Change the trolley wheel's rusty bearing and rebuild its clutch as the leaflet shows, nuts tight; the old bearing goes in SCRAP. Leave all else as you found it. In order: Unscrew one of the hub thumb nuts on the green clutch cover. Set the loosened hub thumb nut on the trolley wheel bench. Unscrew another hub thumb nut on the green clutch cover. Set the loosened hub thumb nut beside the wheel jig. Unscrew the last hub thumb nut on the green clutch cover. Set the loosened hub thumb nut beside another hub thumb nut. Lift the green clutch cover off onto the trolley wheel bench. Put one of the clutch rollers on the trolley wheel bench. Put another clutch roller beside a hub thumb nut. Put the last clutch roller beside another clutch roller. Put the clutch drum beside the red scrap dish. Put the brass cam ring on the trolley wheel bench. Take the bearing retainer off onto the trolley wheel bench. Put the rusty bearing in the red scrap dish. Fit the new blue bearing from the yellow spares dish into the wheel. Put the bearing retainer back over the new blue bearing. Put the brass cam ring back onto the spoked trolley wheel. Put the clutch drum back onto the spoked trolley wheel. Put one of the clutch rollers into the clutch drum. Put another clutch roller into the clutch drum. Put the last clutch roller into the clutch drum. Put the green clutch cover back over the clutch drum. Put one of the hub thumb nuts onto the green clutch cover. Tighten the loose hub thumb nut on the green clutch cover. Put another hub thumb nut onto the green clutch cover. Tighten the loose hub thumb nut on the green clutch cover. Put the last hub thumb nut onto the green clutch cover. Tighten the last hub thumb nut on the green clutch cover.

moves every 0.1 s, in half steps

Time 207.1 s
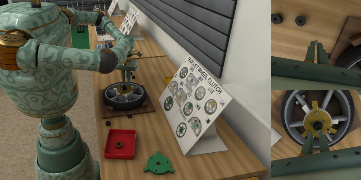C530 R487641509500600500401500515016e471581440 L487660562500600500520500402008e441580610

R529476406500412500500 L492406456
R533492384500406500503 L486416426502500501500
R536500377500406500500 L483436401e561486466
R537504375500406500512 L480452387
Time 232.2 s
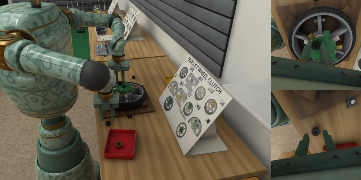C530 R466662456500600500600500503038e469572393 L478646515500600500597500475023e468579586

L497500497501614498500
L497500497500614500500
L497500497500612500500
L497500497500612500500
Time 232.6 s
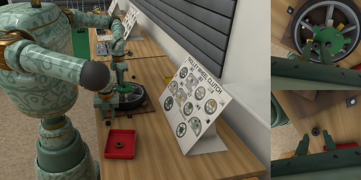C530 R466662456500600500600500503038e469572393 L478646515500600500555500416023e467582586

L497500497500612500500
L497500497500612500500
L496500499500612500500
L496500499500614500500e494520500
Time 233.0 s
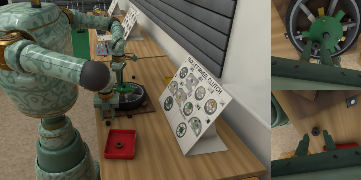C530 R466662456500600500600500503038e469572393 L478646515500600500465500406023e466584586

L496500499503614499500
L496500499501612498500
L496500499500612500500
L496500499500612500500
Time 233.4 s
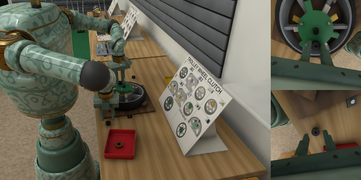C530 R466662456500600500600500503038e469572393 L478646515500600500407500464023e465588586

L498500499500612500500
L498500499501604498510
L498500499501566498507
L498500499500524500500
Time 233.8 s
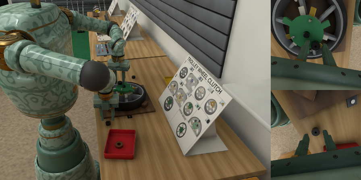C530 R466662456500600500600500503038e469572393 L477646515500600500403500523030e464590586

L500498500
L500498500500492500500
L500498500500452500500
L500500500500412500500
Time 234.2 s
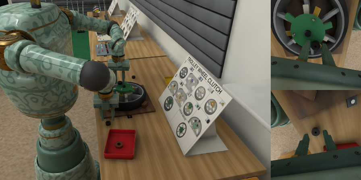C530 R466662456500600500600500503038e469572393 L478646515500600500400500500030e465590586

L500500500500392500500e502492501
L497500501500388500500
L497498501500388500500
L498498499498388499500
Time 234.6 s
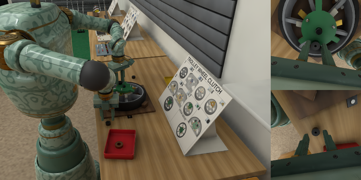C530 R466662456500600500600500503038e469572393 L477646515500600500432500426030e466587586

L500500500498388499500
L500500500499388502500
L500500500499388502500
L498498499500388500500
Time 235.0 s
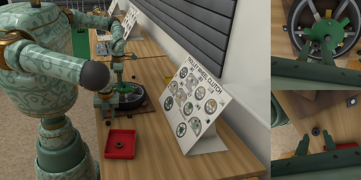C530 R466662456500600500600500503038e469572393 L478646515500600500510500400030e467584586

L498498499500388500500
L500498500500390500500
L500500500500388500500
L497500501500388500500
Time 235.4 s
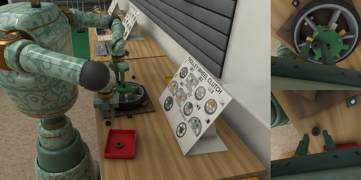C530 R466662456500600500600500503038e469572393 L478646515500600500574500432030e468581585

L497498501500388500500
L500498500500388500500e502494501
L500500500499388502500
L498500499497388501500
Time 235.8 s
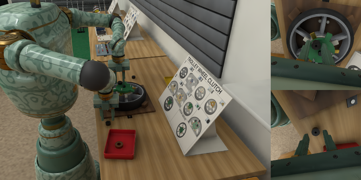C530 R466662456500600500600500503038e469572393 L478646515500600500598500520030e468579585

L498500499500388500500
L500498500500388500500
L498498499500388500500
L498498499500388500500
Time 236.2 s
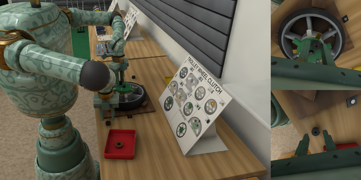C530 R466662456500600500600500503038e469572393 L477646515500600501551500586030e469576585

L497500501500388500500
L500500500498388499500
L500500500498388499500
L500498500500396500500
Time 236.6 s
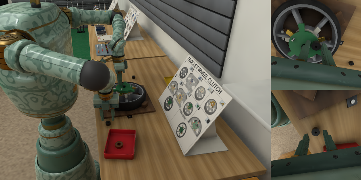C530 R466662456500600500600500503038e469572393 L478646515500600500471500596030e470573584

L500498500500436500500
L500498500500476500500
hold
L497500501500500500470
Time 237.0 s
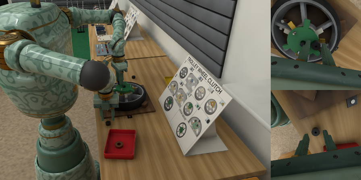C530 R466662456500600500600500503038e469572393 L478646515500600501453499588030e471572584

L498500499
hold
hold
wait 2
L500500500500548500500
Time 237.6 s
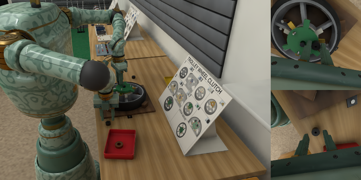C530 R466662456500600500600500503038e469572393 L478646515500600501453500588024e470572584

L500500500500594500500
L500500500500610500500e494520504
L500500500500610500500
L499500497500612500500
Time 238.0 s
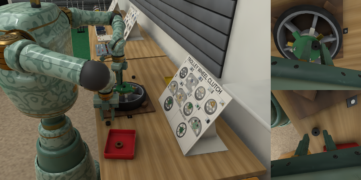C530 R466662456500600500600500503038e469572393 L478646515500600500536500593024e469575585

L499500497500612500500
L499500497500612500500
L499500497500614500500
L499500497500612500500
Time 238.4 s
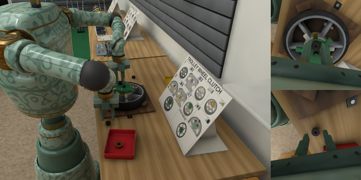C530 R466662456500600500600500503038e469572393 L478646515500600500594500535024e468577585

L499500497501612498500
L499500497501612498500
L497500497501612498500
L497500497501612498500
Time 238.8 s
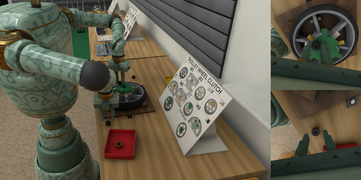C530 R466662456500600500600500503038e469572393 L478646515500600500589500455024e468580586

L497500497500612500500e496520500
L497500497500612500500
L497498497500612500500
R498498499 L497498497500612500500
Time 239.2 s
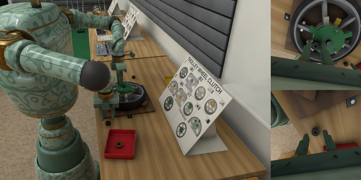C530 R466662456500600500600500503038e469572393 L478646515500600500526500404024e467583586

L497498497500612500500
L496500499500614500500
L496498499500612500500
L496498499500612500500
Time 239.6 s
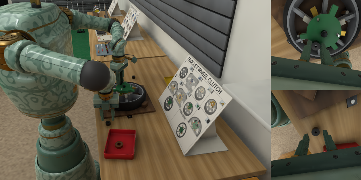C530 R466662456500600500600500503038e469572393 L478646515500600500455500411024e466586586

L496498499501612498500
L496498499501612498500
L498498499503612499500
L498498499503612499500
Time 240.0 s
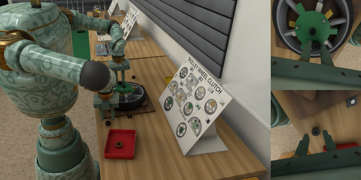C530 R466662456500600500600500503038e469572393 L478646515500600500401500484024e465588586

L498498499501604498510
L498498499500566500506
L498498499500524500500
hold
